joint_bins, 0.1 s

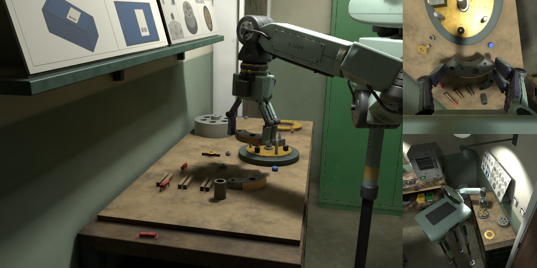R joints -66 105 64 124 65 101 85, 585 1 958, 5 1 -100, -52 85 -2, 97. Torso joints 583. Camera 995 932 1244, -28 -92 -27, -95 30 -1

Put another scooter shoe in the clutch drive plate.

134 129 124 135 127 128 134 185 128
